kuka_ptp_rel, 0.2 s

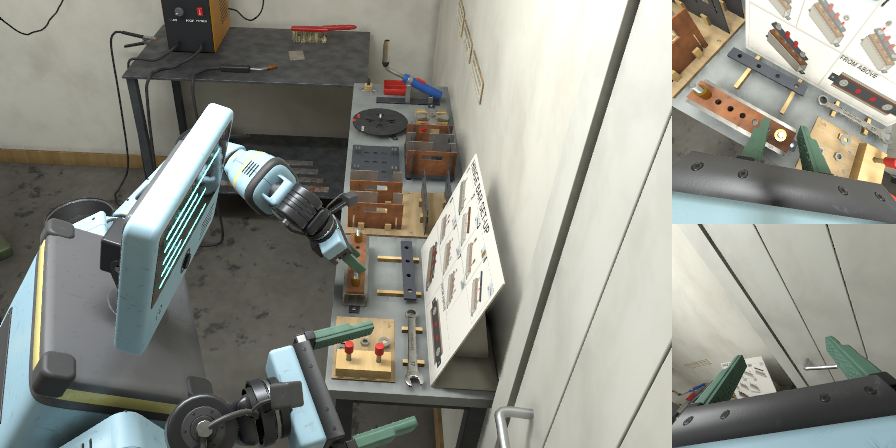R joints 62 102 33 134 78 -64 -109, 412 -341 1260, 99 8 -7, 5 -96 -29, 110. L joints 144 48 -98 115 -109 73 66, 592 198 934, 59 -6 -80, -9 -100 1, 38. Torso joints 281. Base. Camera 212 -747 1827, 26 75 -61, 95 -32 1

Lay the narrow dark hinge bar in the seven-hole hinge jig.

R: PTP_REL {A1 -0.03, A2 0.09, A3 0.03, A4 -0.04, A5 0.03, A6 0.05, A7 0.02}
L: PTP_REL {A1 -0.12, A2 -2.62, A3 -0.08, A4 -4.08, A5 -1.52, A6 2.26, A7 6.54}
L: GRIP(40.8)
